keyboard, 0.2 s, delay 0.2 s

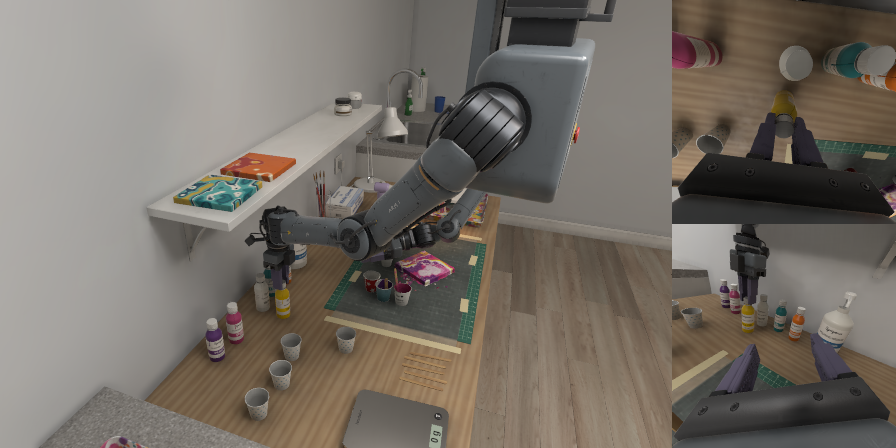R 88 737 1239, -98 17 -10, -16 -35 92, 72. L -163 765 1090, 0 100 0, 43 0 90, 25. Base. Camera 888, 0 46 89, 100 0 0

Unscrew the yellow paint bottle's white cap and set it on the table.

L> d33 r18 w20 i3 e6 j3 x6
